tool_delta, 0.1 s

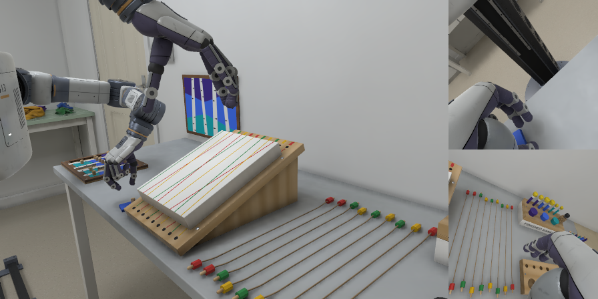R -56 66 511, 0 100 0, 97 0 24, 96, tips 15 -12 123, 21 106 124, 4 106 125, -13 107 122, -28 104 102. L -303 342 936, 6 100 3, 87 -7 49, 26, tips 15 -27 125, 24 -67 126, 7 -67 125, -10 -40 66, -21 -39 59. Base. Camera 397, -1 27 96, 100 5 0

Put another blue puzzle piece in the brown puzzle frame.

R500500500500500500500 L456505506498499519500t500500500i500500500m500500500r500500500l500500500 B500500500
